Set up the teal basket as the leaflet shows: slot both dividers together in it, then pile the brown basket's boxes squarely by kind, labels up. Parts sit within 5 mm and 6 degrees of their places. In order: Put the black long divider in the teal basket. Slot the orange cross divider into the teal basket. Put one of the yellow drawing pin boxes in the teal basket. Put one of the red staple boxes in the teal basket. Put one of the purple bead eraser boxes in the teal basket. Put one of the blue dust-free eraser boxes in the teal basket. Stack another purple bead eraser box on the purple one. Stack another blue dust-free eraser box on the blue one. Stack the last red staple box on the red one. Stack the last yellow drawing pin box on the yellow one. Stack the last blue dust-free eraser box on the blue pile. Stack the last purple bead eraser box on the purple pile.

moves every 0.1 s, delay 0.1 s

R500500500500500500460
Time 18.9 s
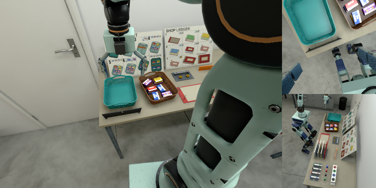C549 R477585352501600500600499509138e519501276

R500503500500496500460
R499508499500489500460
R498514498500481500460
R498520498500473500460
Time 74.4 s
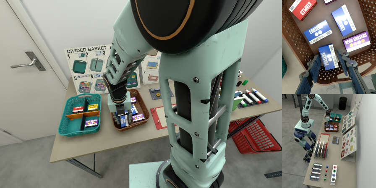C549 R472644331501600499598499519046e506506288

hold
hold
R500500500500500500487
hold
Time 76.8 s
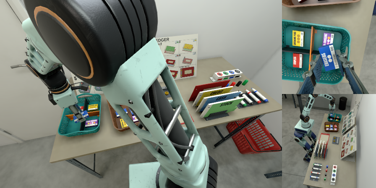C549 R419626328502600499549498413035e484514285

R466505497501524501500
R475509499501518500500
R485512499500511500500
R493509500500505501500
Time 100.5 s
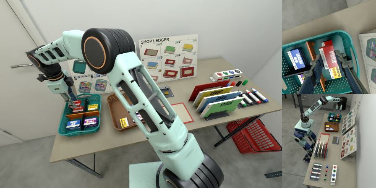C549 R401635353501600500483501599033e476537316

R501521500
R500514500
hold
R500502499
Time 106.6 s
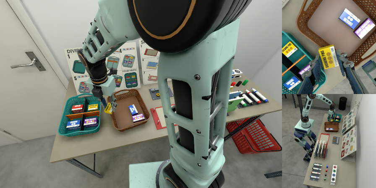C549 R453626340502600499595498469037e506506289

R470500516501530500500
R470500516501530501500
R469500516501531501500
R469500516501531501500
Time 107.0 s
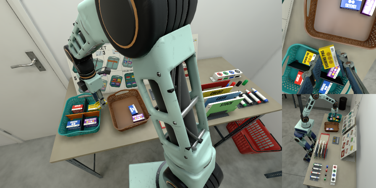C549 R440626348502600499571498430037e496512295

R469500516501531501500
R471503515501529500500
R472506514501527500500
R479510511501521501500
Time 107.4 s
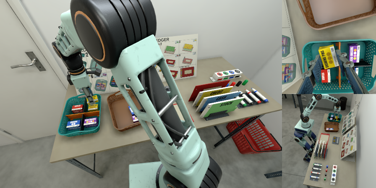C549 R426627354502600499534499406037e485518299

R488511507501513501500
R495507503500506501500
hold
hold
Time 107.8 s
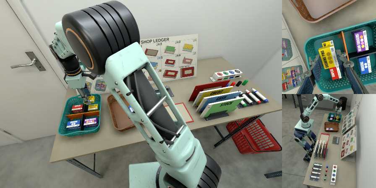C549 R422630357501600499516499401037e479524302

hold
hold
R500511500
R500522499501499500500
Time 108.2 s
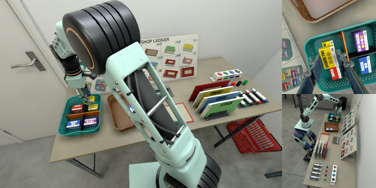C549 R422631357501600500517500401037e479523302

R500528499
R500527499500499501500
R500522500
R500515501
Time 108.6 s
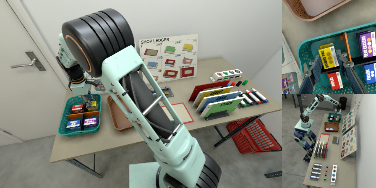C549 R422642356500600500518500402037e477527304

R500506500
hold
hold
R500500500500500500512
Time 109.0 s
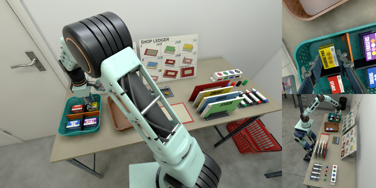C549 R422645356500600500518500402037e476528305

hold
hold
hold
R500494500
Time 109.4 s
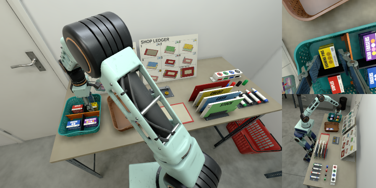C549 R422645356500600500518500402049e476528305

R500481500
R505469500500496500500
R514462499500489499500
R523467499500481499500
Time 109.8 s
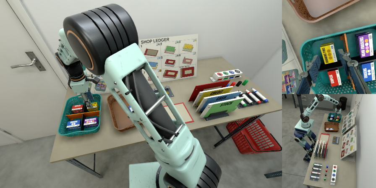C549 R423635356500600500523500403049e478525303

R530479498500474500500
R534491497499471500500
R535497497499470499500
R535499498500469499500
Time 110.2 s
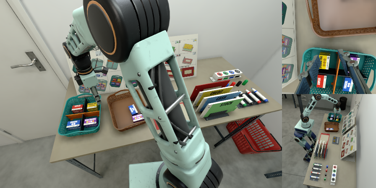C549 R436627355500600500558500419049e489517300

R535500498500469499500
R536500498499470499500
R535500497499470500500
R536499497499469500500
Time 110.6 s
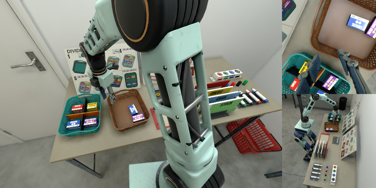C549 R452627354500600499589499454049e500512298

R535499497500469499500
R536500498500469499500
R536500498499469499500
R535501498499470499500
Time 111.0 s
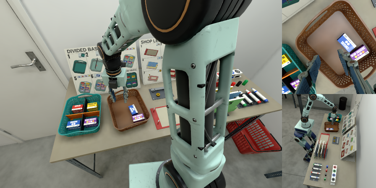C549 R468627353501600499600499499049e509508295

R533504497500471500500
R527507497500476500500
R519511498499484499500
R511510500499491499500
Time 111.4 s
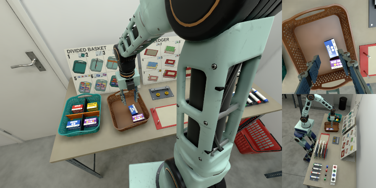C549 R481629352501600499593500537049e515506292

R504505500
R501501499500499500500
hold
hold
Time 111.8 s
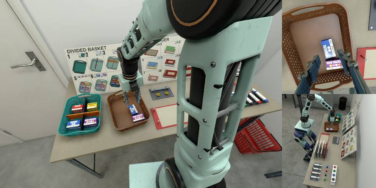C549 R483631352501600499591500542049e515506293

R499514501500500500497
R499527501
R500533501
R500531501
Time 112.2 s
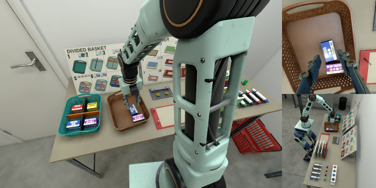C549 R482639352501600498591500542046e514508297

R500525500
R500517500
R500508500501500500500
R500502500
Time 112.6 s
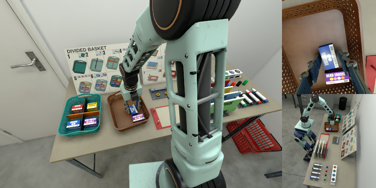C549 R482648352501600498591500542046e511511304

hold
hold
R500500500500500500488
hold
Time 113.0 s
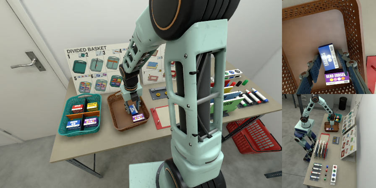C549 R482648352501600499591500542046e511511304

hold
hold
R500498500500500500497
R500487500
